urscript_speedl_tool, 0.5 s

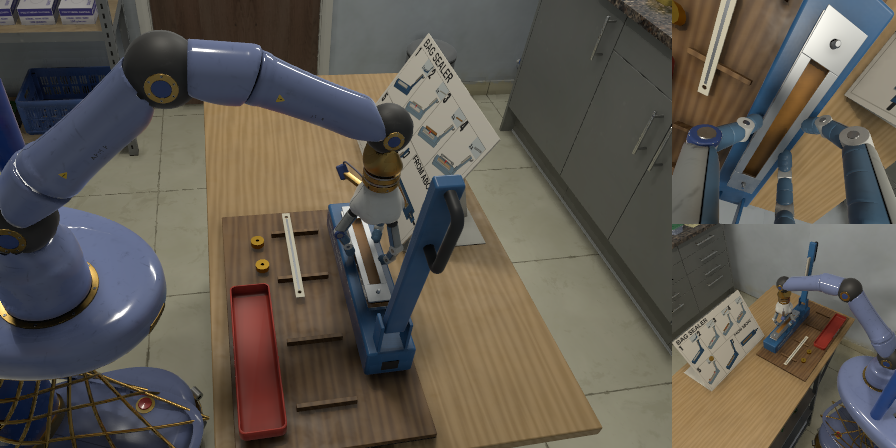R 109 719 713, 0 100 0, 98 0 18, 48, tips 0 -35 147, 25 16 146, -26 16 146. Base. Camera 818, 4 68 73, 100 -7 0

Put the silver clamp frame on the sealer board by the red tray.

speedl(in_tool([0.000, 0.000, -0.012, 0.00, 0.00, 0.00]), a=5)
rq_move(196)
set_thumb([0.000, 0.000, 0.000])
set_index([0.002, -0.001, -0.001])
set_middle([-0.002, -0.002, 0.000])
set_base([0.000, 0.000, 0.000])
